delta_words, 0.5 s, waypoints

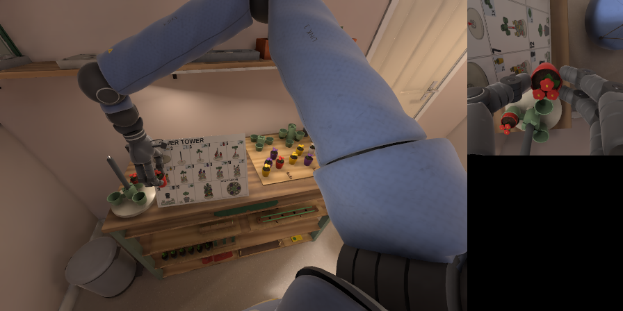R -293 457 433, 7 100 3, 5 3 -100, 36, tips 0 -30 176, 15 28 178, -15 28 178. Base. Head -25 39. Camera 648, 0 63 77, 100 0 0

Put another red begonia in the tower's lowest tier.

R left 118 down 52 near 5 tipnear 1 cw 2 tipleft 4 close 15t500509498i500493498m500494499 B500500500 E501500
